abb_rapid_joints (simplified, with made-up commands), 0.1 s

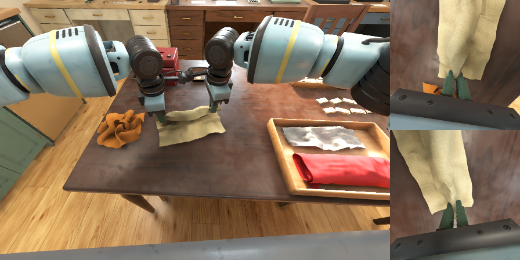R joints 132 20 -101 80 95 -81 -40, 603 -87 62, 7 1 -100, 98 16 7, 8. L joints 131 24 -99 90 93 -82 -18, 567 91 61, 7 -1 -100, -99 -11 -7, 8. Torso joints 290. Base. Head -3 52. Camera 224 -4 424, 61 -3 -79, -5 -100 0
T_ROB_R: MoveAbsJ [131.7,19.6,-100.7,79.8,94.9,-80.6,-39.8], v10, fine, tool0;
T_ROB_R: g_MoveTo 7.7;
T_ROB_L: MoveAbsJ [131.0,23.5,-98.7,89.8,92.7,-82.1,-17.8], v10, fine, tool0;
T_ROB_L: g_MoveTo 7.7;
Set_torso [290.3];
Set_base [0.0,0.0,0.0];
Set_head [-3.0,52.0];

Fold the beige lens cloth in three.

T_ROB_R: MoveAbsJ [133.9,20.5,-99.6,82.1,94.7,-82.0,-36.0], v150, fine, tool0;
T_ROB_R: g_MoveTo 4.6;
T_ROB_L: MoveAbsJ [133.0,23.9,-97.5,91.3,92.8,-83.7,-18.7], v150, fine, tool0;
T_ROB_L: g_MoveTo 4.6;
